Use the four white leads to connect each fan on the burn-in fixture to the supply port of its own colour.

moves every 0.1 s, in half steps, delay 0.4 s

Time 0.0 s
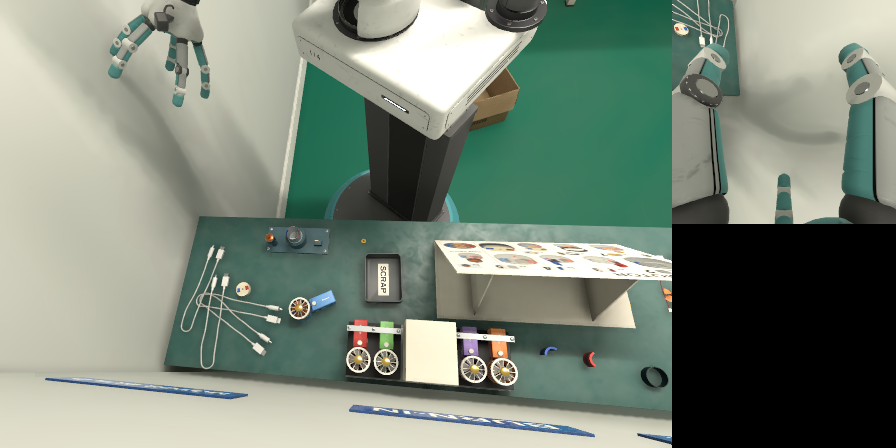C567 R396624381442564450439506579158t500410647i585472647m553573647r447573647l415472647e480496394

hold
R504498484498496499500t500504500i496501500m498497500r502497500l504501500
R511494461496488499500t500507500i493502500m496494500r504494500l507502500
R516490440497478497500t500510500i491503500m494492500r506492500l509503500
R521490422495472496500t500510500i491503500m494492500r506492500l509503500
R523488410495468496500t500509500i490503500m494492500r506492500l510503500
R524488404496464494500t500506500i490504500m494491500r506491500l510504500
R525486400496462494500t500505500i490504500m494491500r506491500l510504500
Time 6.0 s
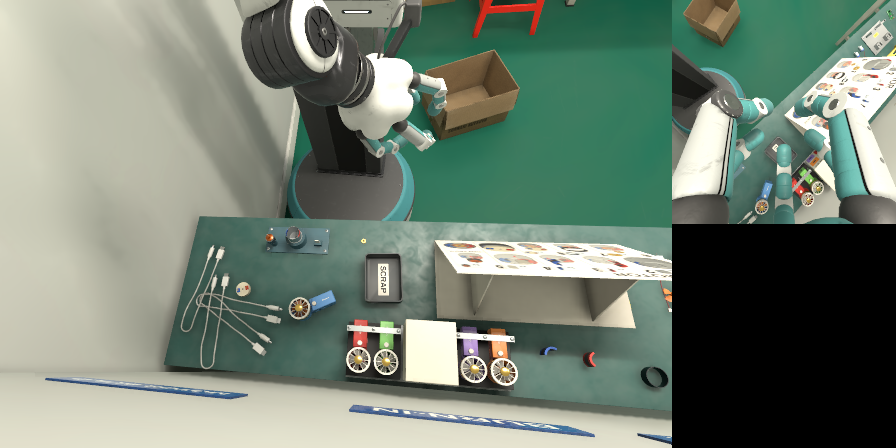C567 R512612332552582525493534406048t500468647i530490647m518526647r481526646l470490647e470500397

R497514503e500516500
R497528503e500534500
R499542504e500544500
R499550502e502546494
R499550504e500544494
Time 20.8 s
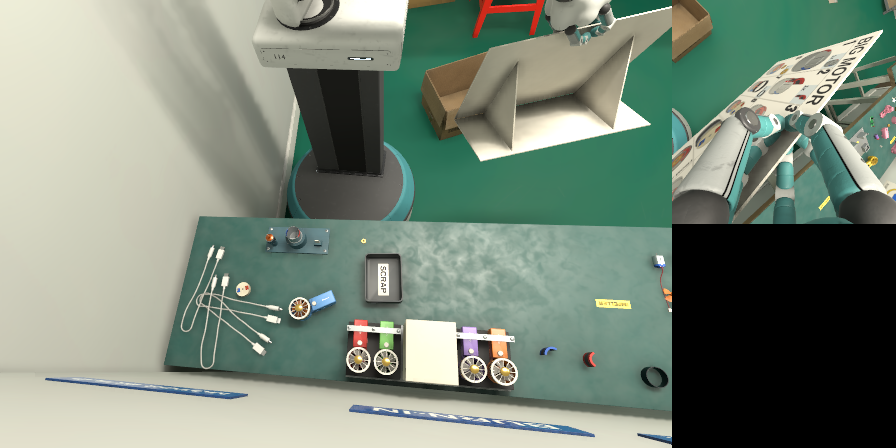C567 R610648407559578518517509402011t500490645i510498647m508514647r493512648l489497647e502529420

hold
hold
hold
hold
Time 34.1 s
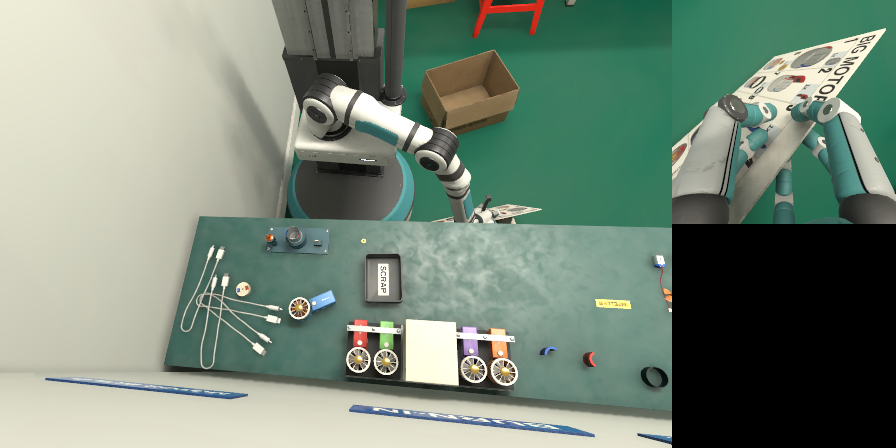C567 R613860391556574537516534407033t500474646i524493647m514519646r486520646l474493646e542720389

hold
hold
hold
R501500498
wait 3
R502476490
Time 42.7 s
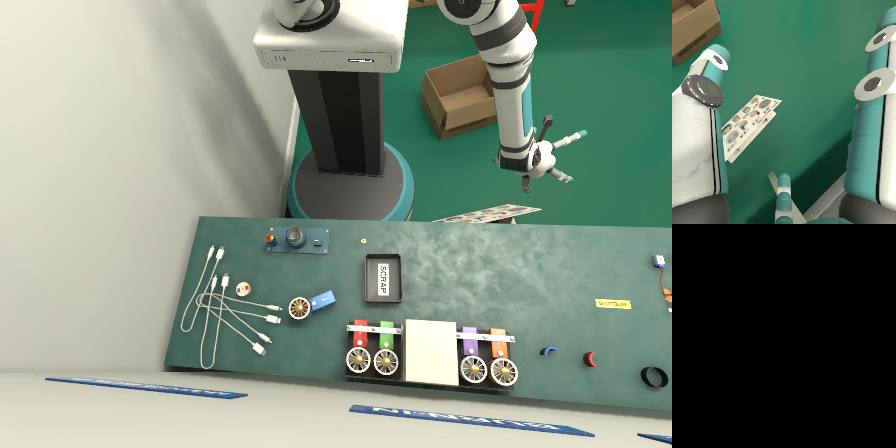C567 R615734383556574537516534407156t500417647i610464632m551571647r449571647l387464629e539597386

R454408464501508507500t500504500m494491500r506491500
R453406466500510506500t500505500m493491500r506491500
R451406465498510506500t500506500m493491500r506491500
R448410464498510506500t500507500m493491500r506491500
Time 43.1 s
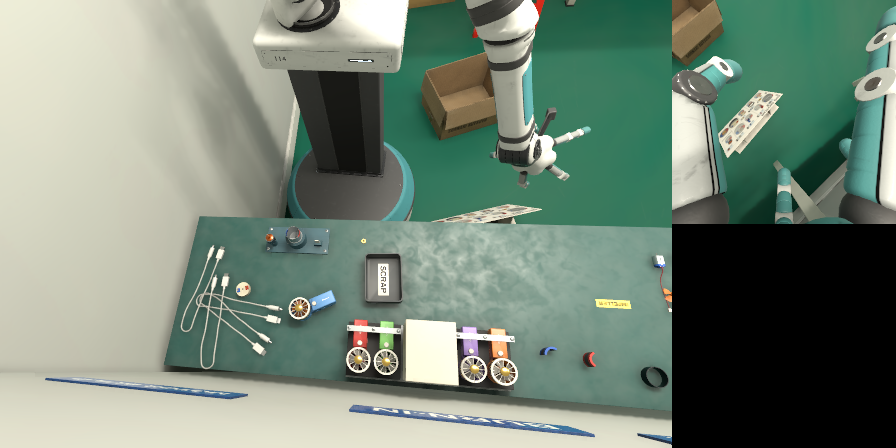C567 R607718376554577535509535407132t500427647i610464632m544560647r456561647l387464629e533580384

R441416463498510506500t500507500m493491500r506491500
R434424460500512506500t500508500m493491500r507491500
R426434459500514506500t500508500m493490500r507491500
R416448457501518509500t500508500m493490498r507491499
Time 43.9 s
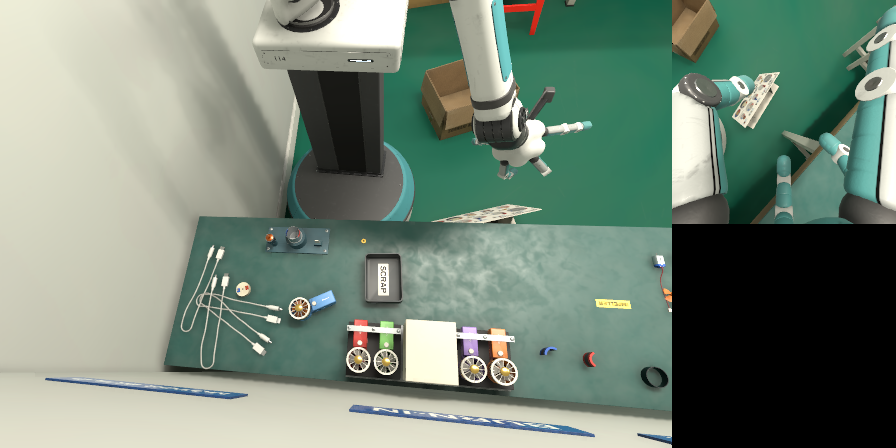C567 R581684358552582523488534407086t500443647i610464632m527538646r471539647l387464629e509548386

R405468457501522509500t500511492m494492495r506492494
R408468456499522508500t500511488m495493498r506492497
R408468456499524508500t500511490m498497500r505493499
R406468456499524508500t500510493m498497500
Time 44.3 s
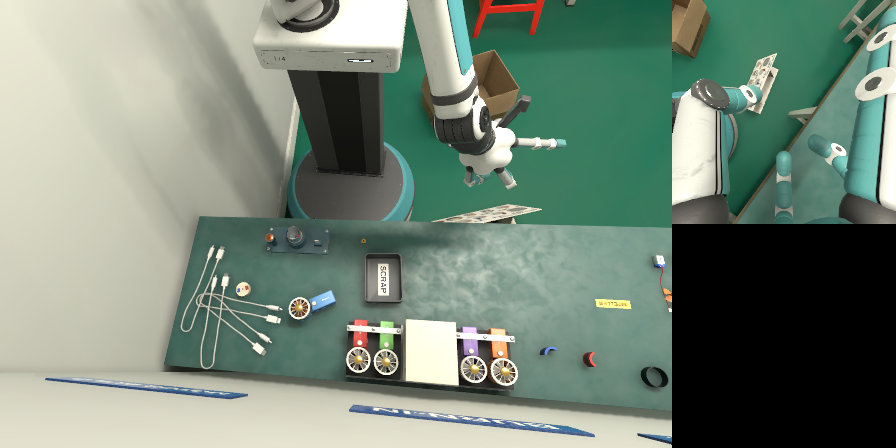C567 R563678349551585517474533409061t500453647i610464631m520527635r479528637l387464629e499542387

R406468456497524507500t500509497
R405468457497524507500t500507499
R404470459497524507500t500495502r501499499
R402474465496526509500t500497500i500500499m498497498r502497498l502500501
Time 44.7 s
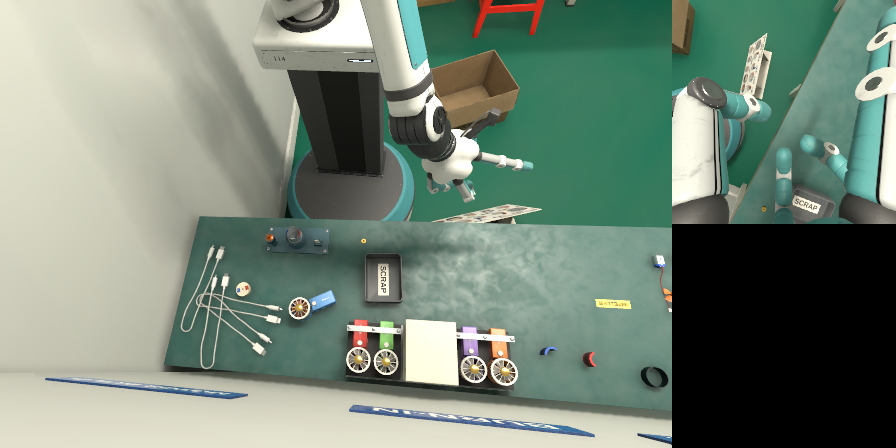C567 R543671339548587508456531416039t500468634i611464631m515520632r485520633l387464629e487536389

R400480470498526510500t500503500i503499497m500500501r500501500l500500499
R398488476501526509500m500500501r499501501l499500499
R393494481503526510500i502499498m501501501
R391498486503526510500i503499497
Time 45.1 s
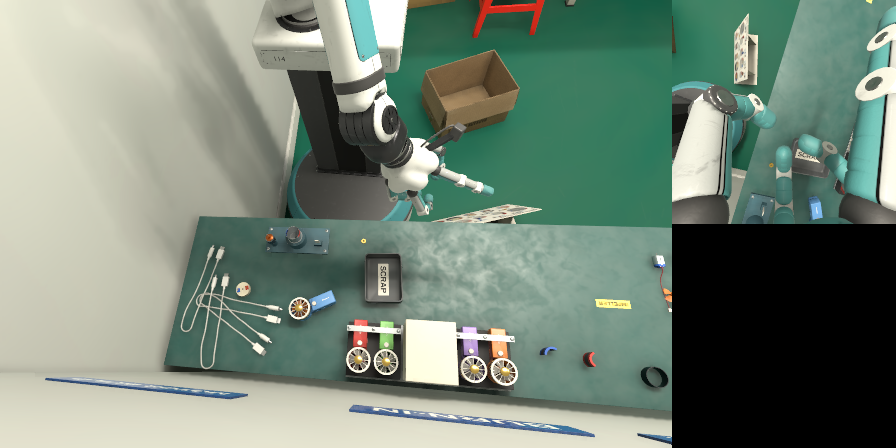C567 R522665329544590497440527425033t500472633i611464631m514519632r487518632l387464629e477531393

R392500491503526510500i503499497
R393502493503528510500
R393502492503528508500
R393502492503528508500
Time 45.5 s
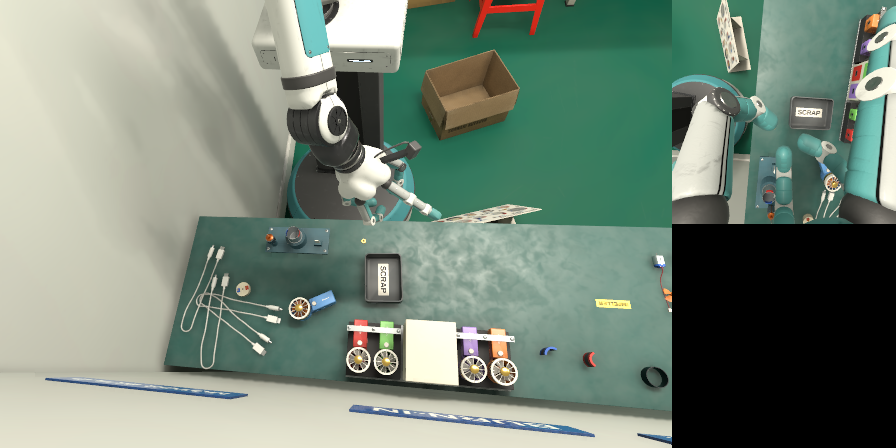C567 R499663323537592490425524438030t500477633i610464632m513518633r486518633l387463629e470529397

R392502491503526510500
R391502493503526510500
R391504493503526510500
R393506493503526510500
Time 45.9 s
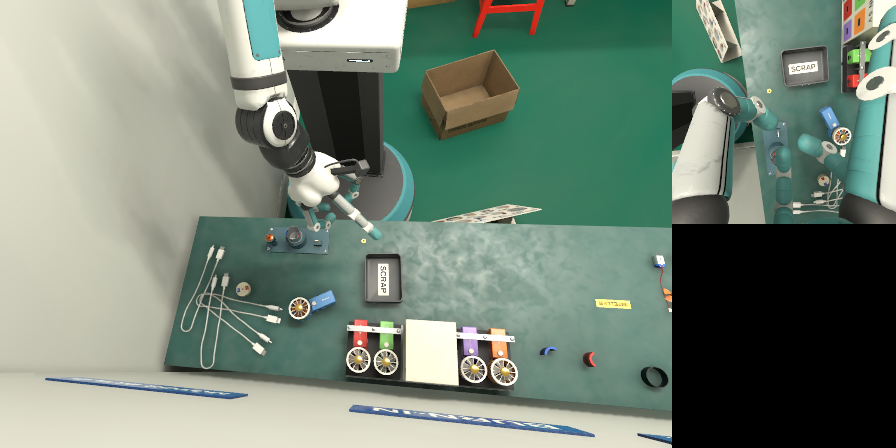C567 R476664321529594486413520456030t500477633i611464631m514519633r486519633l387464629e463528398

R393510498505526509500
R395520503505524509500
R397528510507524509500
R401536516508524507500
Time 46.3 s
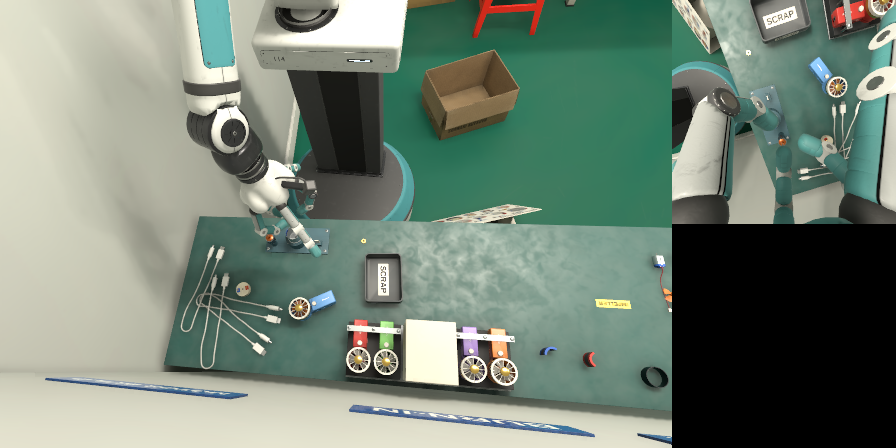C567 R449665318519597483404515477030t500477633i611464630m514519633r486519633l387464629e455530396

R405542522510522506500
R406546525511522504500
R406548525509522506500
R407550527509522506500
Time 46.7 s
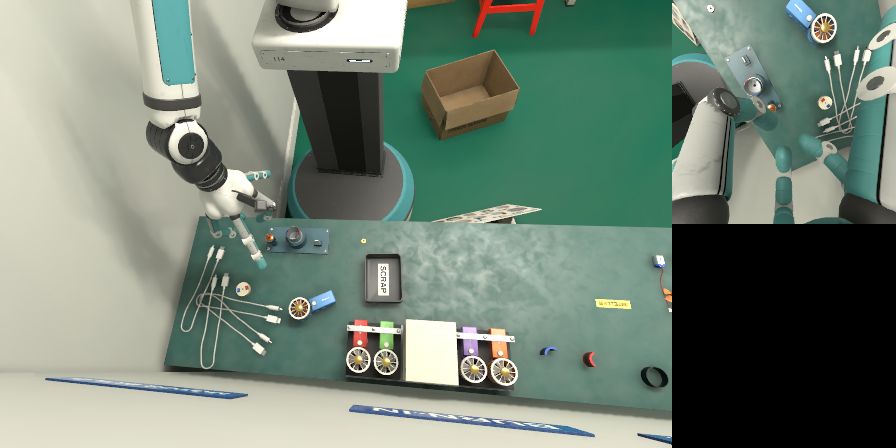C567 R426671320511598485401510495030t500477633i611464630m514519633r486519633l387464629e447534392

R410550524509520506500
R417556518509518506500
R427562509509514506500
R448566496509508506500
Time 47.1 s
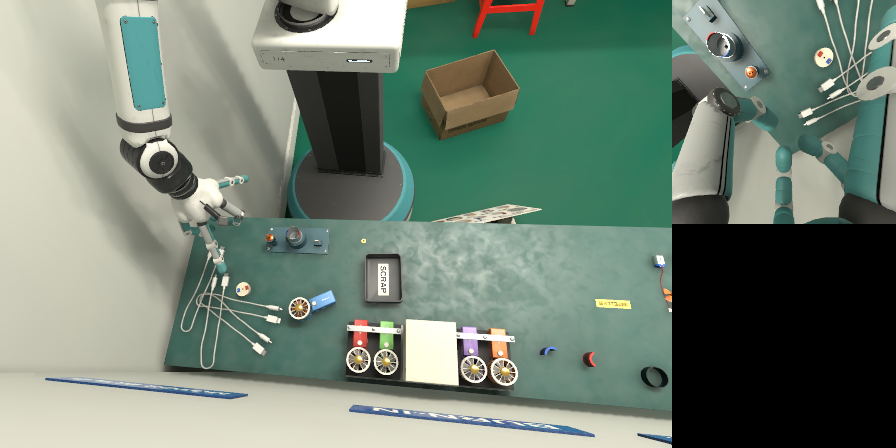C567 R408680324507599490401508510030t500477633i611464630m514519633r486519633l387464629e439539387

R469562485507504505500
R483550484
R489534489503500503500
R495516496501500503500
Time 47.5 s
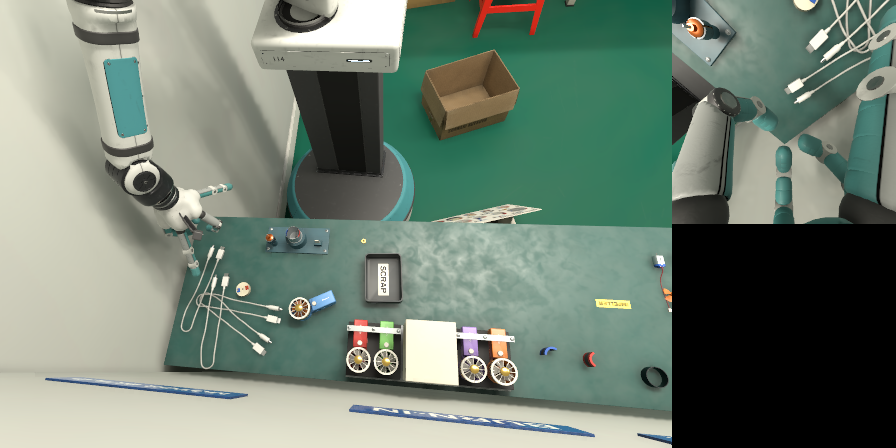C567 R391693327503600497403504523030t500477633i611464630m514519633r486519633l387464629e428549381

R500504500
hold
hold
hold
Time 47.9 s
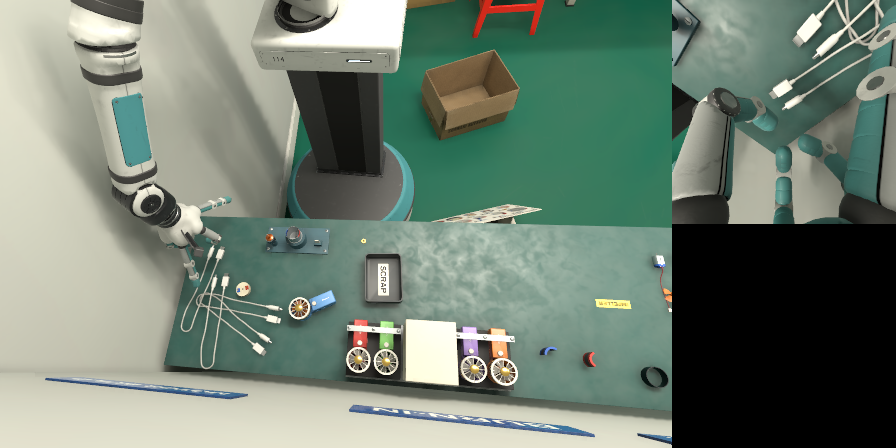C567 R387704324501600500403501524030t500477633i611464630m514519633r486519633l387464629e423559374

R499502502
R498518510
R497536518
R495548522
R494550519
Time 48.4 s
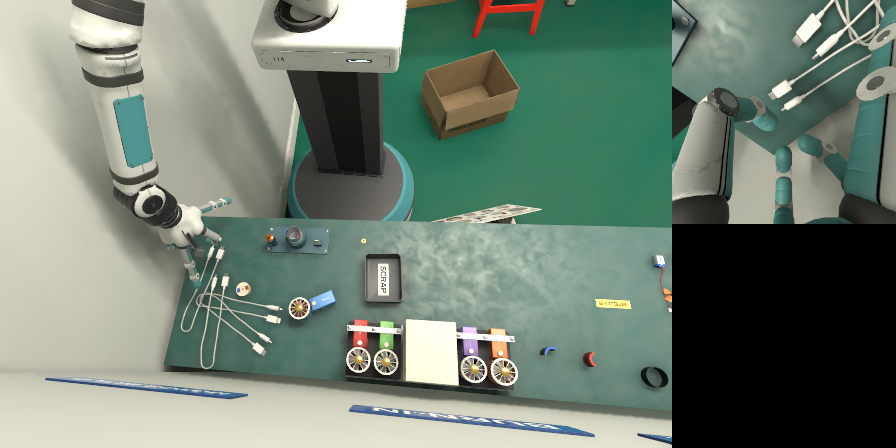C567 R387704324500600500403501524030t500477633i611464630m514519633r486519633l387464629e423559374

R496550516
R498546510
R500536506
R501524503
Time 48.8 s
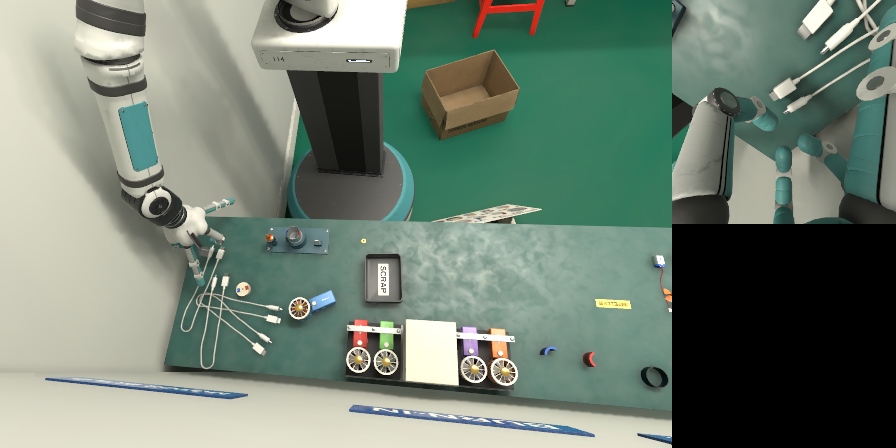C567 R386711327501600500403501524030t500477633i611464630m514519633r486519633l387464629e420563372

R502512501
hold
R501500503
hold
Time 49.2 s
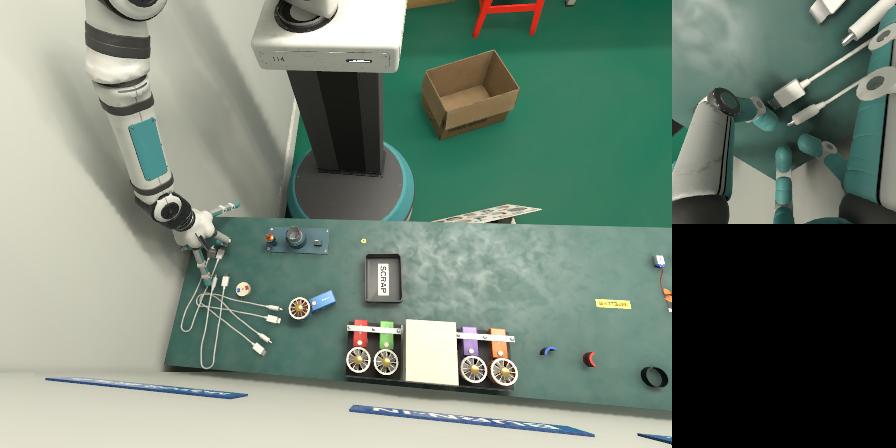C567 R385721329501600500403501524030t500477633i611464630m514519633r486519633l387464629e417570370

Ri502499498
hold
Ri502499498
R503500503i502499498
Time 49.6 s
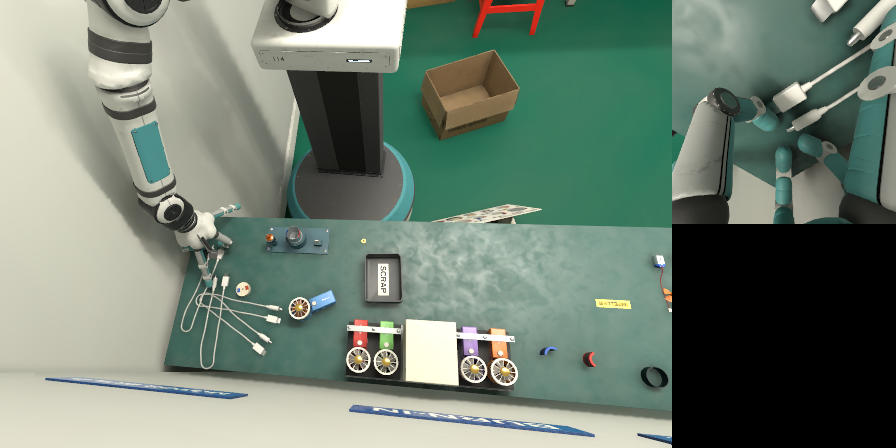C567 R385723329500600499403501524030t500477633i612464630m514519633r486519633l387464629e416571369

Ri499500500
R502498501i501499499
Ri499500501
Ri498500502
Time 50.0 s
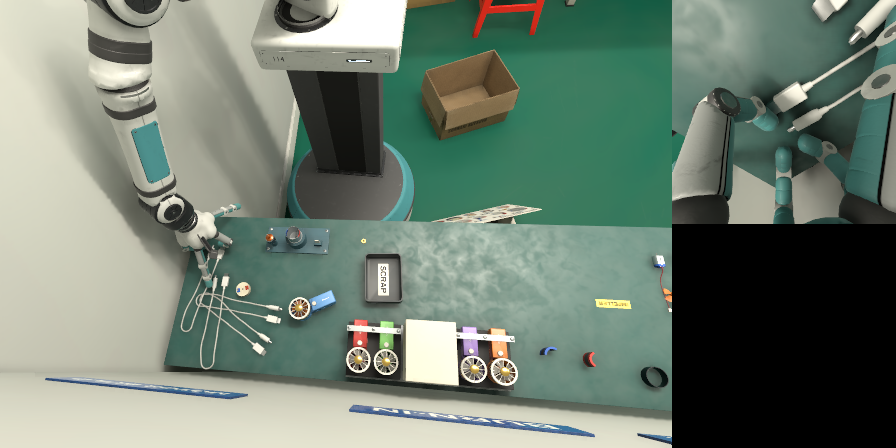C567 R385723329501600499403501524030t500477633i614463628m514519633r486519633l387464629e416572369

hold
hold
R501502503i500500499
R501504503i500500499
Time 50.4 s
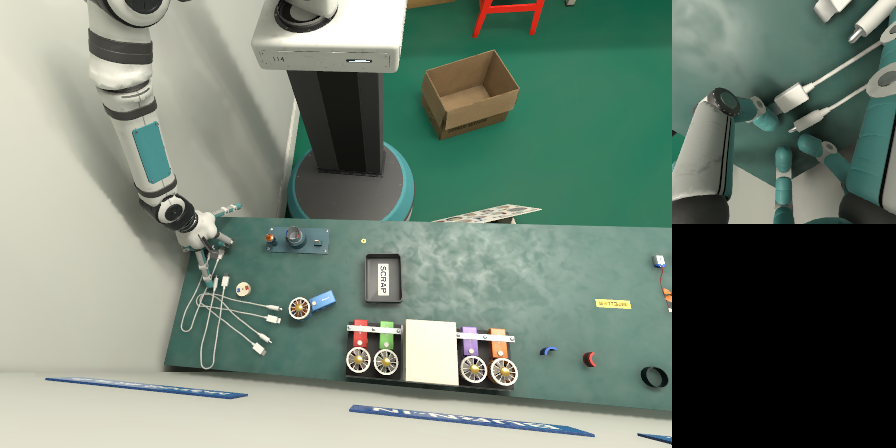C567 R386723329500600500403501524030t500477633i615463627m514518633r486519633l387464629e416572369

R501504503i499500500
Ri500500501
Ri499500502
Ri500500501
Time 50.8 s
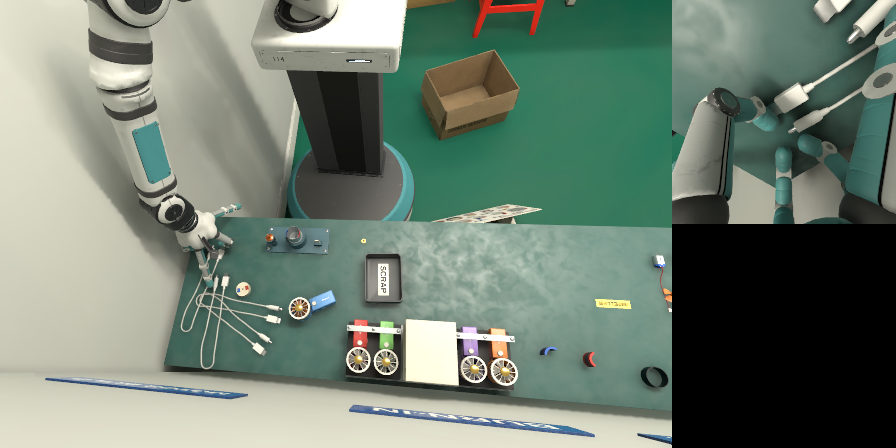C567 R386723329500600500403501524030t500477633i613463629m514518633r486518632l387464629e416572369

hold
R501502503
R500502500
R499502493
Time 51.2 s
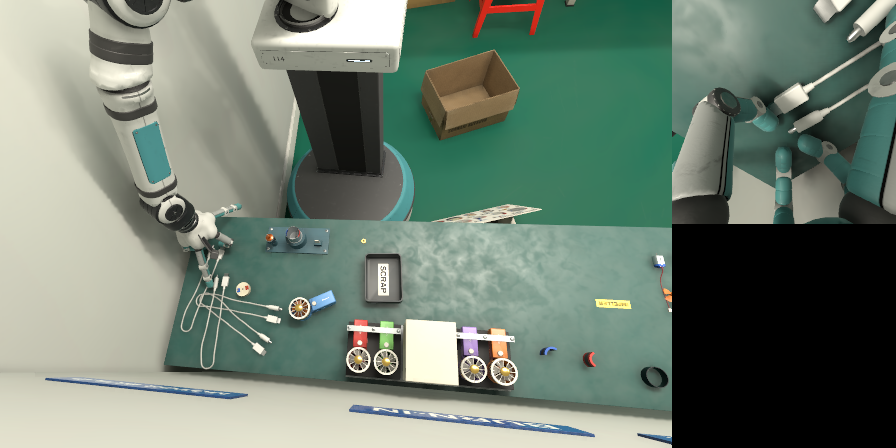C567 R386723329500600500403500524030t500477632i614463628m514518632r486518632l387464629e416572369

R496500483r501501501
R494500476m500501501
R494502476
R494500476t500499501
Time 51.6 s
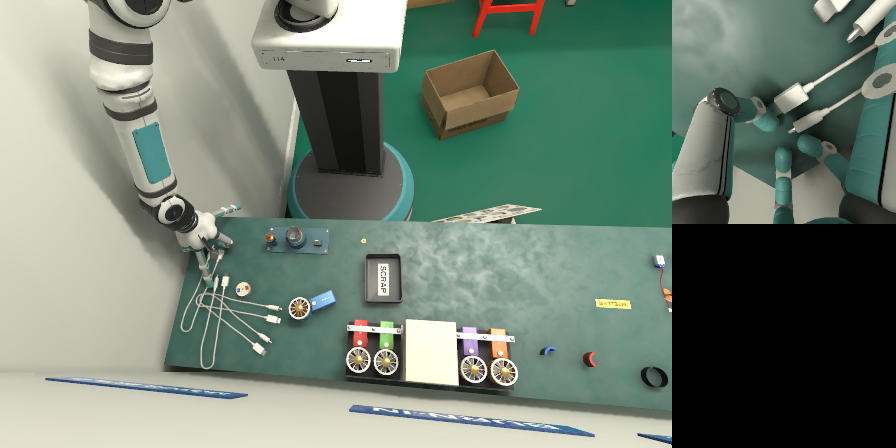C567 R385723328500600500403500524029t500477632i613463629m513518632r486518632l387464629e416572369

R496500477
R498502484
Rt500499500m501500500
hold
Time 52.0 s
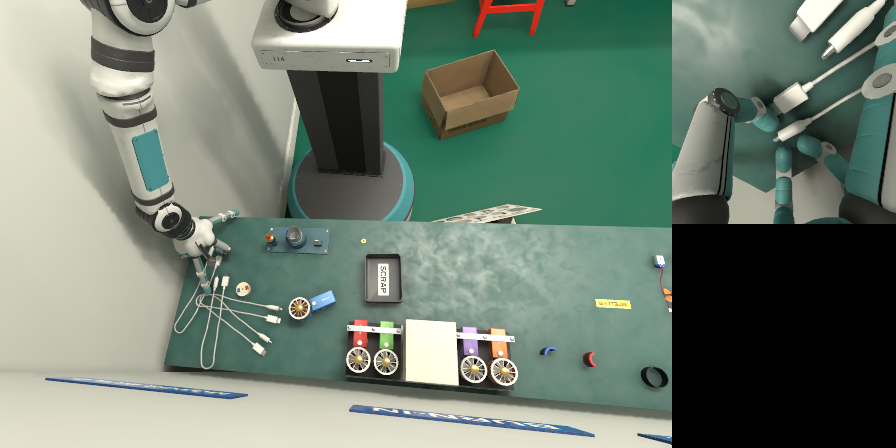C567 R384723324500600500403500524029t500477632i613463629m513519632r487518632l387464629e417574368

hold
Rt500503500m499497500r502498500
Rt500505500m498496500r503496500
hold
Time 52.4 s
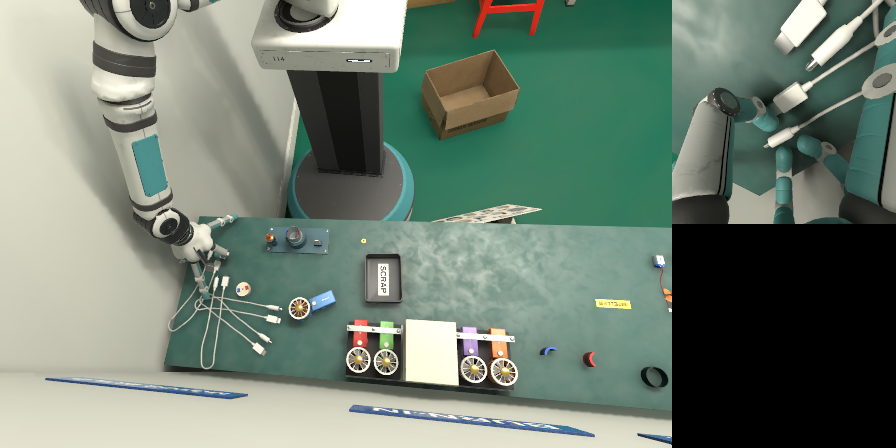C567 R384723321500600500403500524030t500477633i613463629m513519632r487519633l387464629e417575367

R499500502t500504500m497496500r502496500
Rt500504500r502496500
Rt500504501m497497501r502496501
Rt500504501m497497501r503497501
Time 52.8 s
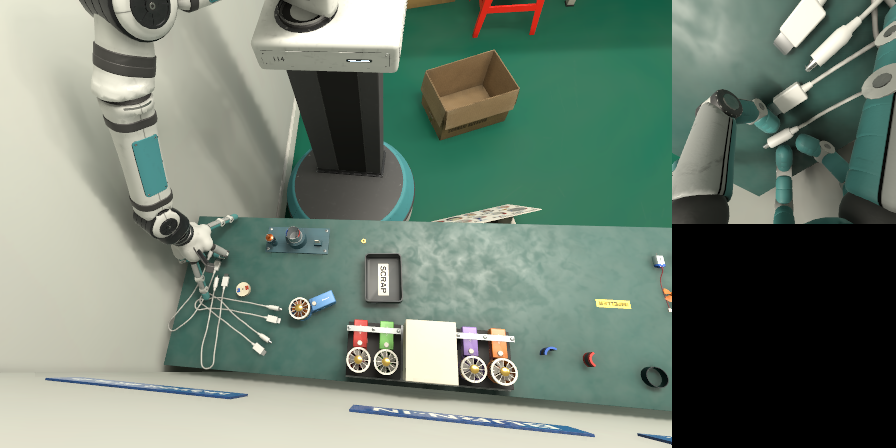C567 R384723321500600500403500524023t500480632i613463629m512516632r489516632l387464629e417575367

Rt500504500m497496500r503497500
Rt500505500m497496500r503496500
Rt500501499m500499499r501499499
Rt500503498i499501501m498497498r502498498l502500502
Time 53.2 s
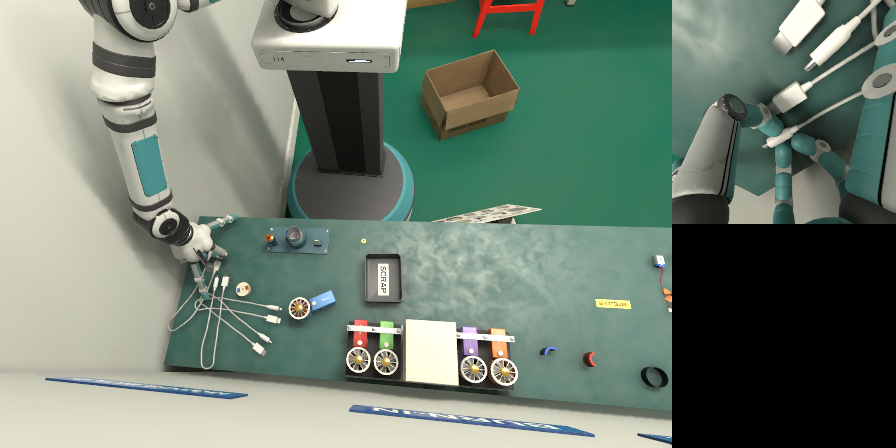C567 R384723321500600500403500524013t500486633i613463629m508512633r491511633l387464629e417575367

Rt500506496i495502504m497495496r503496496l506502505
Ri494502505
Ri494502505l506502505
R501498503i494502505l506502505
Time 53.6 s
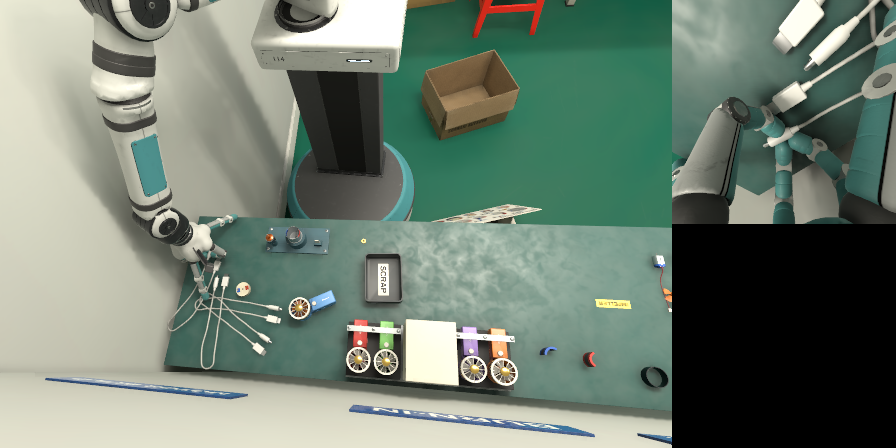C567 R384723321500600500403500524010t500487633i613463629m508511633r492510633l387464629e417575367

R501494503i494502505l506502505
R501486503
R499480502i494502505l506502505
R499474502i494502504l506502504
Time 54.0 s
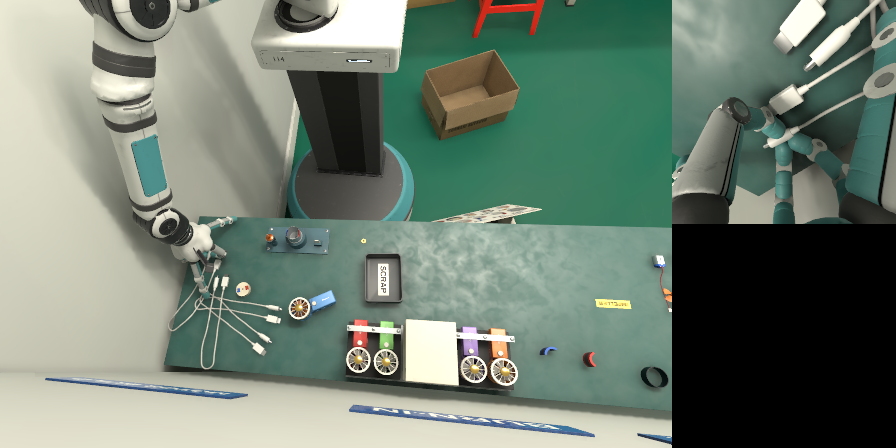C567 R384723321500600500403501524008t500488633i609465632m507510633r493510632l392465633e417575367

R501470503i494502504l506502504
R501472503i493502504l503501502
Ri493502504l504501502
Ri493502504
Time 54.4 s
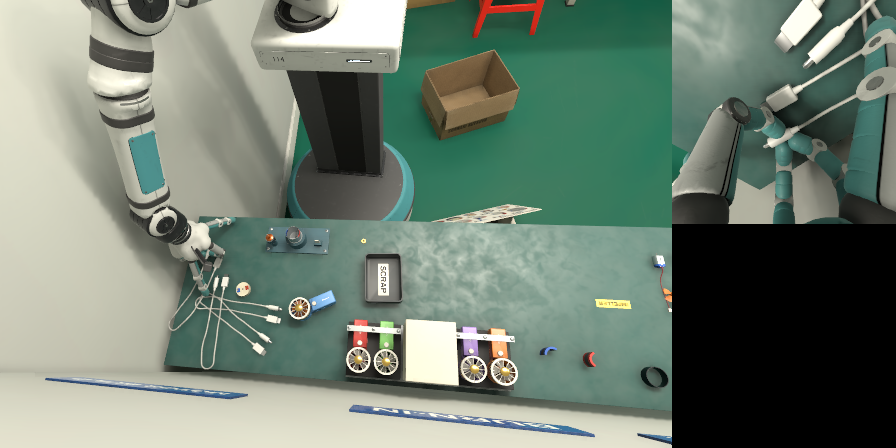C567 R384720321500600500403501524009t500488633i603467637m507510633r493510632l398467638e417574367

Ri494502503
Ri495502502l503501502
R504488501500492500500l504501502
R512470498500480500500
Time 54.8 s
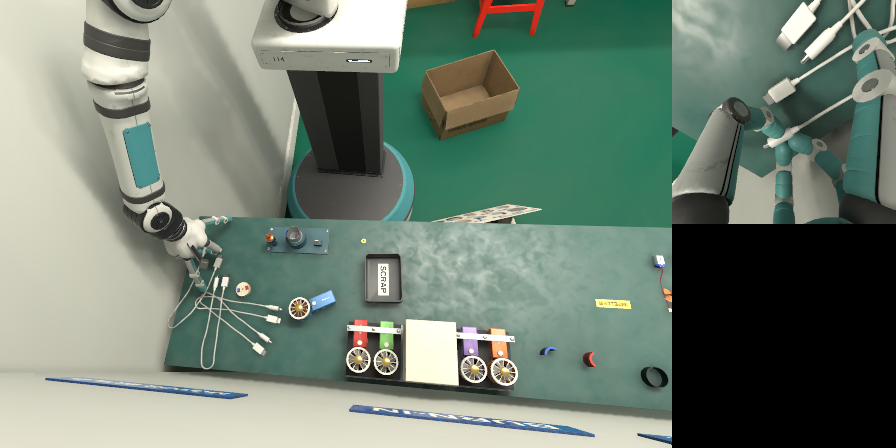C567 R384716321500600500403501524009t500488633i594469643m507510633r493510632l405469642e418570369

R520452497500468500500
R526438495502458501500
R528432494503452499500l501501500
R530428495501450498500
